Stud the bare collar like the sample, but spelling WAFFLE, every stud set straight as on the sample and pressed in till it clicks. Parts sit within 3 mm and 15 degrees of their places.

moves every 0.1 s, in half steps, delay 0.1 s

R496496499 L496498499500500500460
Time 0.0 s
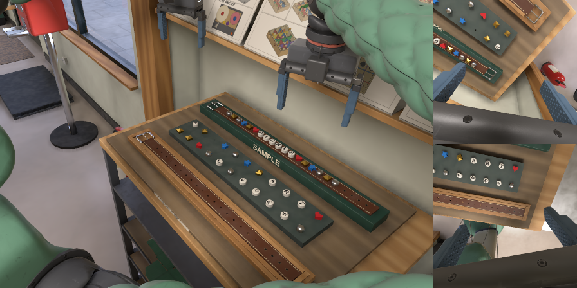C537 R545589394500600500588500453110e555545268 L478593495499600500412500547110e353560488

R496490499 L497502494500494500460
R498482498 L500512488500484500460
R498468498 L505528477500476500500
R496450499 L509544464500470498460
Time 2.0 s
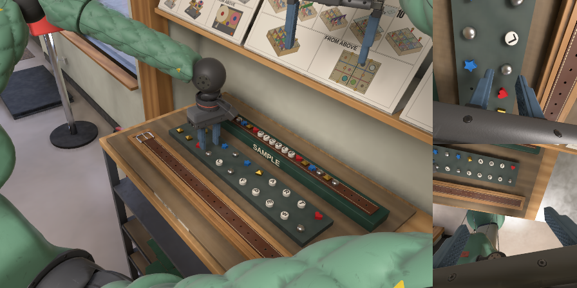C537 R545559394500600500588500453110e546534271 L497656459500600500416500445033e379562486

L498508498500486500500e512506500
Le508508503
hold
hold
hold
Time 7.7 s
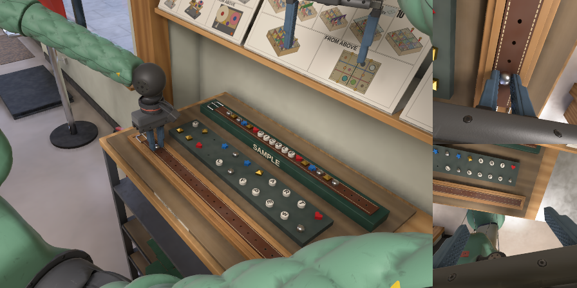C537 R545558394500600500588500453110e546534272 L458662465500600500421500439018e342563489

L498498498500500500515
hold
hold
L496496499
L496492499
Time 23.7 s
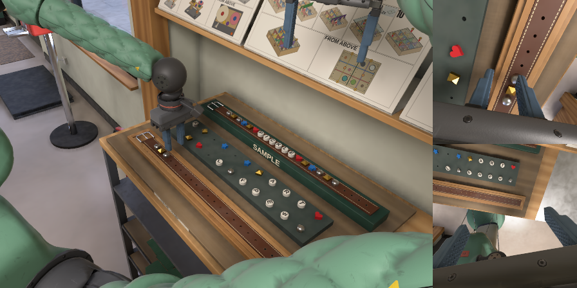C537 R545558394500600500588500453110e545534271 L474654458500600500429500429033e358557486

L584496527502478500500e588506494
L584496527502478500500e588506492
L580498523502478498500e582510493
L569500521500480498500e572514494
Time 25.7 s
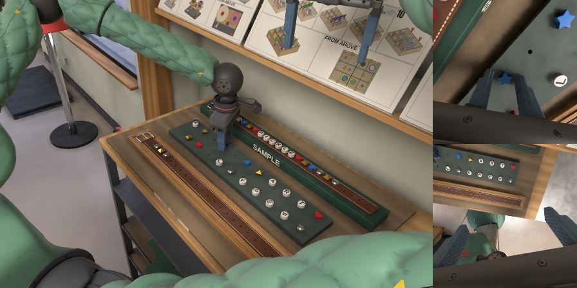C537 R545558394500600500588500453110e545534271 L508663468500600500459500409033e390561483

hold
hold
hold
hold
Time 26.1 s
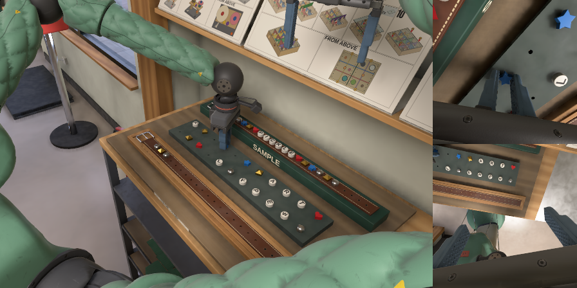C537 R545558394500600500588500453110e545534271 L508662468500600500459500409018e391562483

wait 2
L498484498
L496470499
L487462496500506500500
L478462489500514500500e486492498
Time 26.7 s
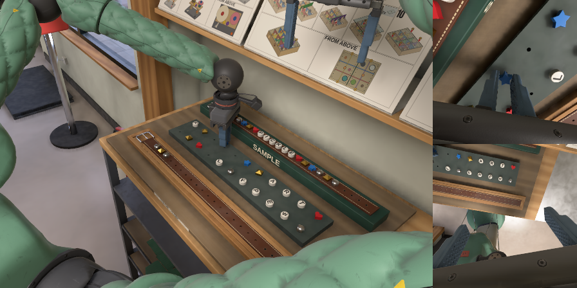C537 R545558394500600500588500453110e545534271 L508659468500600500459500409018e390561483

L461468481500518500500e474490500
L446476475500520500500e460492505
L429486469500520500500
L422492464500520500500
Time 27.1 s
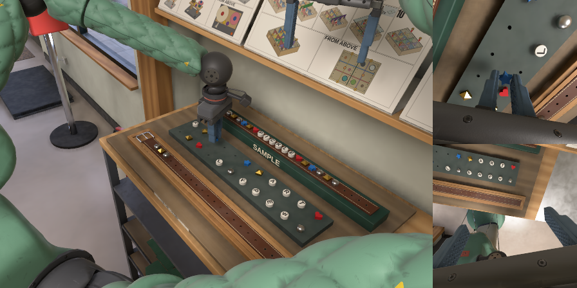C537 R545558394500600500588500453110e545534271 L499653464500600500447500415018e382557482

L420496463500520500500
L420498461500522500500e445500508
L424498464498522502500e450500507
L431498467498522502500
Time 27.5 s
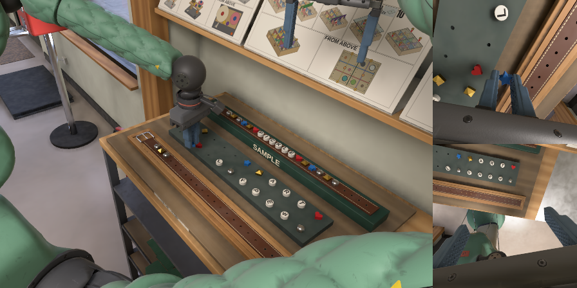C537 R545558394500600500588500453110e545534271 L483653456501600501434501425018e368555484

L444502473500520500500
L455506480500520500500
L468506484500516500500
L478506489498512500500
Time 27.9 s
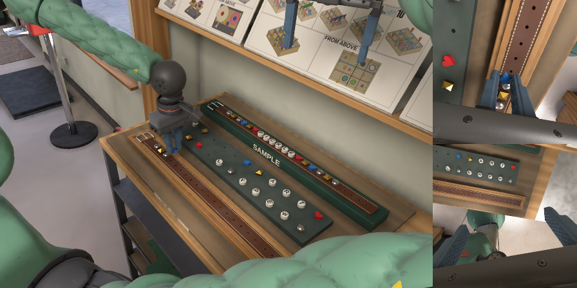C537 R545558394500600500588500453110e545534271 L472654451500600500424501435018e358556485

hold
L496498499500502500500
hold
hold
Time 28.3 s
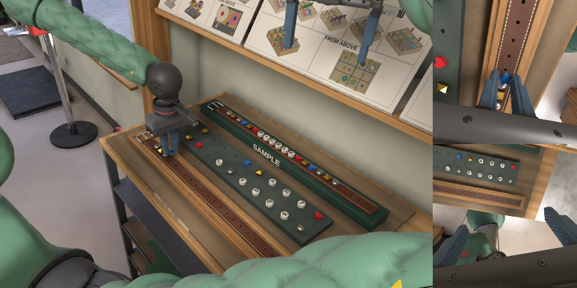C537 R545558394500600500588500453110e546534271 L470655450500600500421500438018e356557486

L496508501
L496518501
L498522500e517510506
L498520498
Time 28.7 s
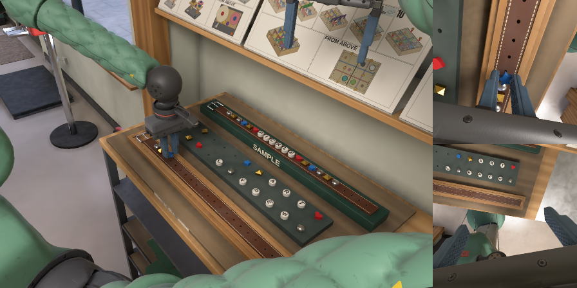C537 R545558394500600500588500453110e545534271 L470658451500600500421500438018e357558487

L498516498
L498514498
L498512500
L496510499
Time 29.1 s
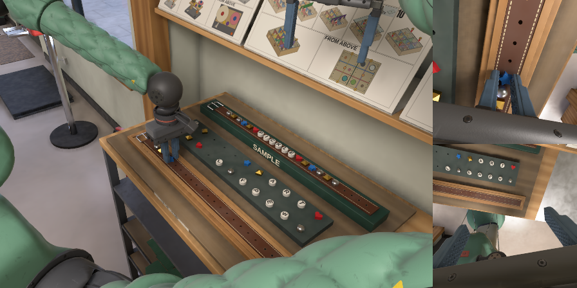C537 R545558394500600500588500453110e545534271 L470661450500600500421500438018e358559487

L496514499
L496516501
L498516500
hold
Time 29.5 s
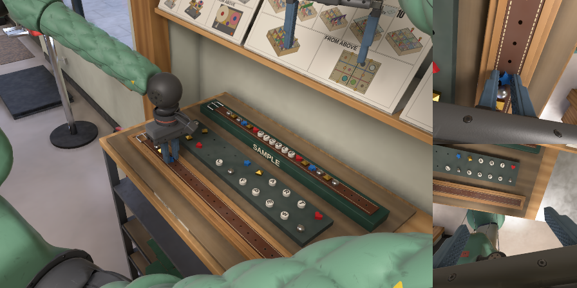C537 R545558394500600500588500453110e546534271 L470661450501600500421501438019e358559487

hold
hold
L498504500
L498498500500500500515
hold
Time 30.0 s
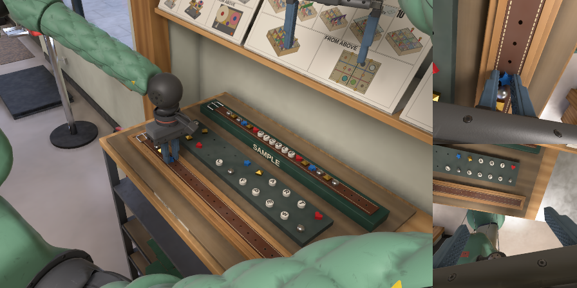C537 R545559394500600500588500453110e546534272 L470662450500600500421500438018e359560488

hold
hold
L495494497
L496482499
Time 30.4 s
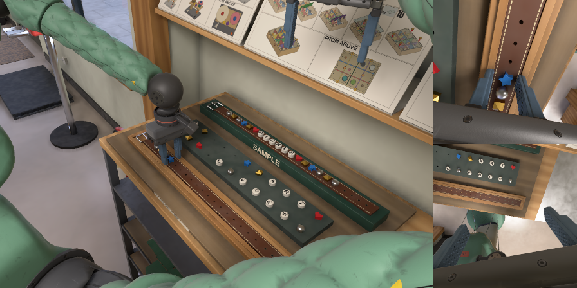C537 R545558394500600500588500453110e545534271 L470662451500600500421500438033e359560488

L498470500
L501468508500502500500e499494496
L504472518500506500500e500498498
L511478533500508500500
